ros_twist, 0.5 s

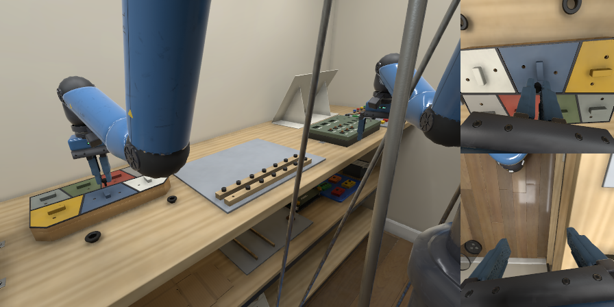R 456 -353 88, 0 0 -100, 74 67 0, 94. L 419 496 90, 1 1 -100, -26 97 0, 13. Base. Camera -189 230 364, 92 -13 -38, -16 -98 -6

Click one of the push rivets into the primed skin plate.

right_twist: {linear: {x: 0.000, y: 0.000, z: 0.000}, angular: {x: 0.00, y: 0.00, z: 0.00}}
right_gripper: {position: 0.094}
left_twist: {linear: {x: 0.064, y: 0.267, z: -0.003}, angular: {x: -0.03, y: 0.02, z: 0.42}}
left_gripper: {position: 0.000}
cmd_vel: {linear: {x: 0.000, y: 0.000}, angular: {z: 0.000}}
